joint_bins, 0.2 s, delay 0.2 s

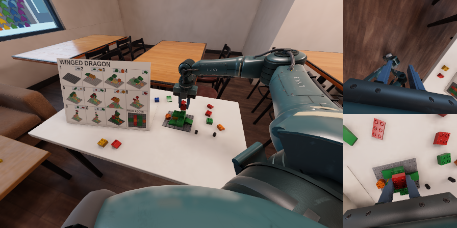R joints 97 57 -109 88 -85 77 -103, 499 -348 92, 0 0 -100, -73 -69 0, 30. L joints 5 132 -2 129 -53 68 -96, 307 337 246, 0 0 -100, 82 -58 0, 40. Torso joints 312. Base. Head -30 44. Camera 101 -41 504, 63 -36 -69, -50 -87 0

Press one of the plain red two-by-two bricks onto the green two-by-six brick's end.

127 128 128 128 127 127 128 0 128 128 128 128 128 128 128 92 128 128 128 128 128 128
